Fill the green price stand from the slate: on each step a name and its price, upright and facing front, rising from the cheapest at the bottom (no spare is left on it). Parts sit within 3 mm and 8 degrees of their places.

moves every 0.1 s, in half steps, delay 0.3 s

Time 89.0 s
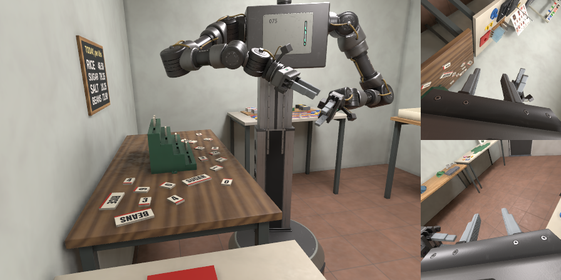C516 R581523443577547456446510416047e469493492 L599548478435526429515412454046e700539555

B564500500
B565500500
B564500500
B559500500
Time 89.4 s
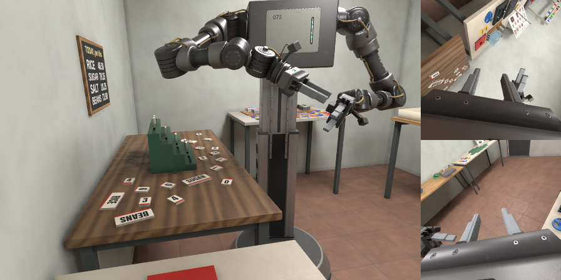C516 R580524418577547456446510416047e468493468 L598549453435526429515413454046e699539530

B552500500
B543500500
B531500500
B518500500
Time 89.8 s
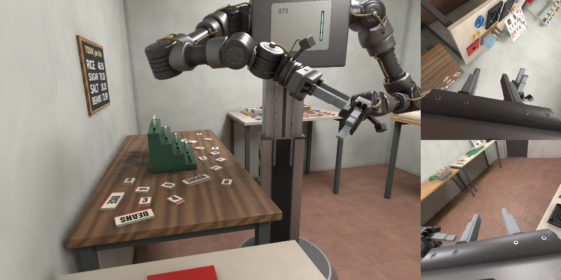C516 R579524392577547457446511416047e467493443 L597549426435526429515413454046e698539505

B506500499
B501500495
R501496507 B499500489
B500500481
